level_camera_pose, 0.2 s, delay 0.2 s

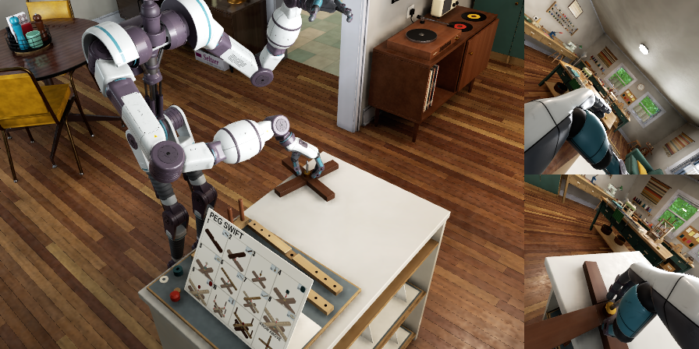R 107 1283 1561, -1 100 -4, 98 0 -19, 39, tips 21 29 153, 34 89 154, 9 88 154. L 219 768 1869, 2 12 -99, -100 3 -2, 119, tips 21 14 152, 30 -130 154, 6 -130 154. Base. Camera 1329, -4 64 77, 100 6 0
R527821640499600496598500481039t500500500i500500500m500500500 L555692717502512401400503498119t500500500i500500500m500500500 B500500500

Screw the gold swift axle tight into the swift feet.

R527820639500600497592501540039t500499500i500499500m500499500
